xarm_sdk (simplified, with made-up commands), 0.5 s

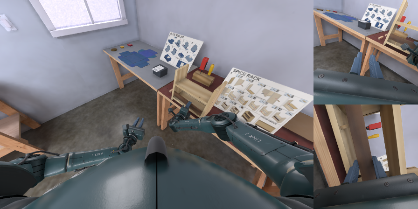R 602 -232 861, 82 -57 -2, 1 -1 100, 34. L 464 102 878, 95 -24 -19, -25 -97 0, 20. Base. Head 0 49. Camera 107 0 1431, 66 0 -75, 0 -100 0
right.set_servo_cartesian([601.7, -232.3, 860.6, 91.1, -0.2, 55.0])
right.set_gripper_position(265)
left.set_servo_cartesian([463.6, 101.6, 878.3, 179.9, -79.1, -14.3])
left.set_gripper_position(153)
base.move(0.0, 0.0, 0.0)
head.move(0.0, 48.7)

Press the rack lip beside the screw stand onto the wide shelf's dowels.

right.set_servo_cartesian([609.2, -241.9, 859.4, 91.2, -0.2, 57.6])
right.set_gripper_position(0)
base.move(-0.1, 0.0, 0.0)
head.move(-0.1, 48.6)
